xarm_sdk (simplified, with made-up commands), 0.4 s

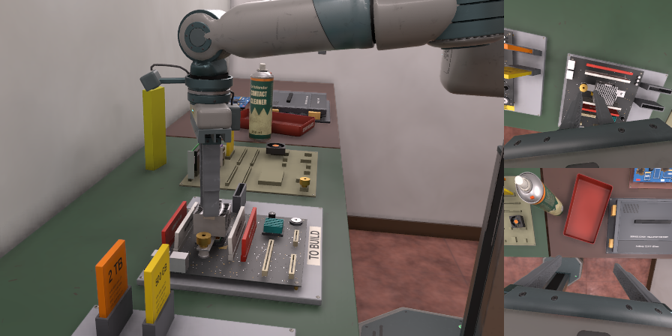R 474 -296 271, 0 0 -100, 0 -100 0, 128. L 513 679 104, -1 0 -100, 46 -89 -1, 27. Base. Camera 265 1342 411, 25 -91 -33, -96 -27 3
right.set_servo_cartesian([474.4, -295.6, 270.6, 179.9, 0.1, 0.0])
right.set_gripper_position(850)
left.set_servo_cartesian([513.4, 679.3, 104.1, -179.5, 0.4, 27.5])
left.set_gripper_position(181)
base.move(0.0, 0.0, 0.0)

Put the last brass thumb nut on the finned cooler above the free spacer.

right.set_servo_cartesian([474.5, -295.7, 270.5, 180.0, 0.2, 0.0])
left.set_servo_cartesian([494.3, 601.4, 109.1, -179.4, 0.3, 44.9])
left.set_gripper_position(201)
